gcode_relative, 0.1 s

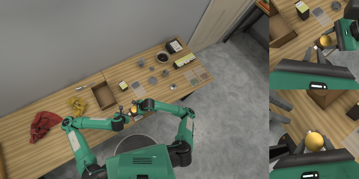R 440 -62 79, 13 48 -87, 96 -26 0, 61. L 413 18 150, 46 -27 -85, -50 -87 0, 20. Base. Camera 194 -7 1221, 34 -8 -94, -24 -97 0

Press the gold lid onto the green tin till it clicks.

T1 G91 G1 X0.0 Y0.0 Z-2.9 A0.0 B0.0 C0.0 S36.5
